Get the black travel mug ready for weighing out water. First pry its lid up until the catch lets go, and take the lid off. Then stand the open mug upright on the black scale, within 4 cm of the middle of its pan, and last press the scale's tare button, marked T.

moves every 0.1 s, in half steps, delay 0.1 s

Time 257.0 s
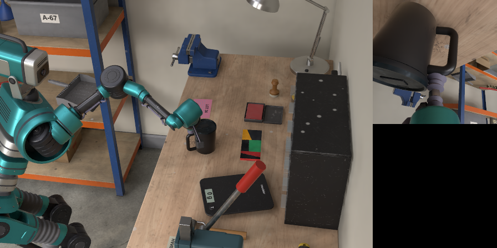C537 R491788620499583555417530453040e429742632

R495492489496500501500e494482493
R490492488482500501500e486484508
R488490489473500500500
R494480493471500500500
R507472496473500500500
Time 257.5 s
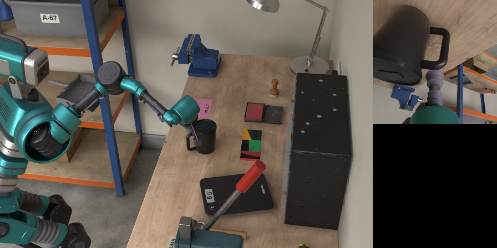C537 R489785617499589546417525450040e427738632

R526470495468500499500
R541474496465500500500
R549482496465500500500
R553490495465500500500
R547498497468500499500
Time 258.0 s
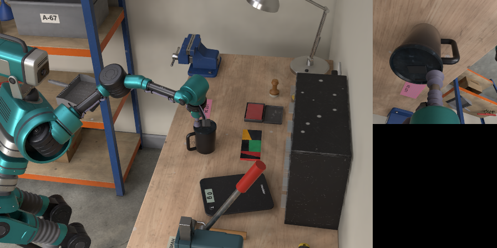C537 R497778616499598519417510445040e429740632

R537504498474500497500
R520504498485500498500
hold
hold
hold
R502510499500498500500
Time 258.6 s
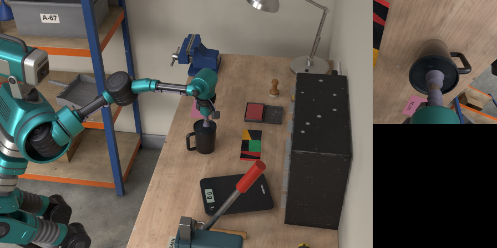C537 R505779616500600500417500444040e434745627

R504520499500498500460
R502522499
R500518500
R500512500
R501508502
